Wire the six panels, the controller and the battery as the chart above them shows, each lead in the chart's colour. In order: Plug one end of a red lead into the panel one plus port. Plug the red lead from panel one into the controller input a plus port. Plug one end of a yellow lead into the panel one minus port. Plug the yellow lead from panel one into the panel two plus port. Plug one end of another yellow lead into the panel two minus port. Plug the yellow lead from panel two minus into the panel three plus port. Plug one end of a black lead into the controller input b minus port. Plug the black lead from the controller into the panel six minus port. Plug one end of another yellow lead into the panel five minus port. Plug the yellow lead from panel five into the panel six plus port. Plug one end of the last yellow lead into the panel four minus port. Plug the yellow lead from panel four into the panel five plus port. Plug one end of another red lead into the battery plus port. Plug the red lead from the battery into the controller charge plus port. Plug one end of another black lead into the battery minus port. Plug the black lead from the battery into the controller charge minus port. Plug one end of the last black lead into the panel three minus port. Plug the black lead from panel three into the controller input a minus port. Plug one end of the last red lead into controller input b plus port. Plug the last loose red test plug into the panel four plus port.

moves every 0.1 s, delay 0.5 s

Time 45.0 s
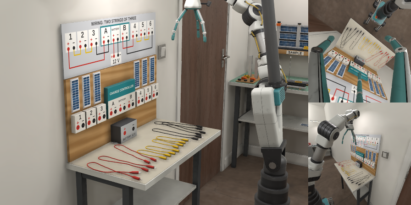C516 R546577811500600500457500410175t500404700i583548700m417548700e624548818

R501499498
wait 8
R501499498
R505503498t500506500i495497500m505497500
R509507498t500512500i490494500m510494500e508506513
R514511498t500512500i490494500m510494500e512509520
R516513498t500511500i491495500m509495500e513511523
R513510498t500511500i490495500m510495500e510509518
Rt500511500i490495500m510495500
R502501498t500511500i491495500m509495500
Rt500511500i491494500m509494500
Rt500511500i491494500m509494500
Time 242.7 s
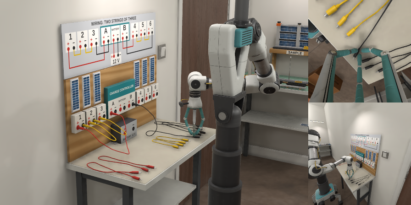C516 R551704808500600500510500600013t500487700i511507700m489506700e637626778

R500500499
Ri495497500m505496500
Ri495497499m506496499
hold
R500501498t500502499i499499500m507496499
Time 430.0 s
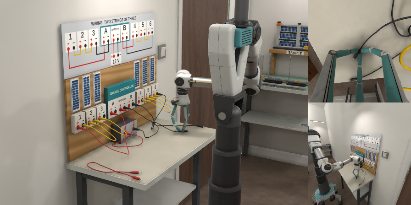C516 R536705828500600499467500594011t500487700i511506699m490506699e617629785

Rt500502499i499500500m501499500
Rt500506498i495497498m506495498
Rt500510497i491494496m511493496
hold
Rt500509497i493495497
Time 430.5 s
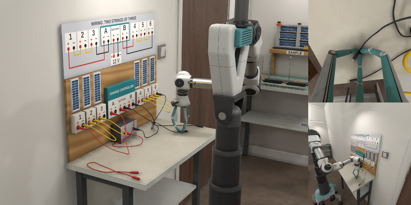C516 R536706828500600500467500594011t500486700i508505699m489507699e617629785

Rt500509497i493495497
Rt500506498i496497498m504495498
R500498499
R500496499
R500494499
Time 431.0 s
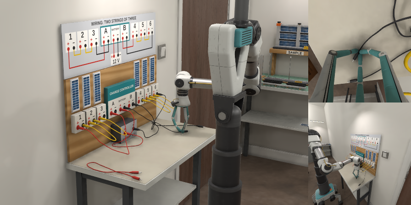C516 R537707828500600500467500594004t500488699i504504698m493506698e617629785

R500491499
R500488498
R500483498
R501481493
R503480485
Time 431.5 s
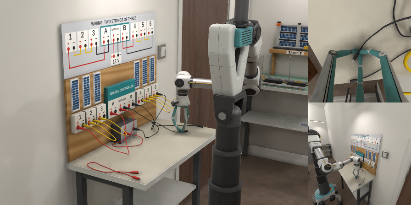C516 R537706828500600499467500594005t500489699i504504698m493507698e617629785

R503478472500496500500
R501474460500490500500
R495469451501482499500
R488465444501475499500
R478463443501469499500e493486518
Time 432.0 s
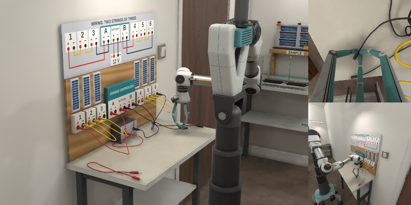C516 R537701827500600500467500594005t500489699i504504698m493507698e618628786

R470463445500466499500e482476532
R464465448500464498500t500508498i495495498m506494498e470469540
R461467452500464498500i494495497m507493497e460473536
R457469455501463498500t500509497i493494497e452477530
R454471458501463499500e446477526
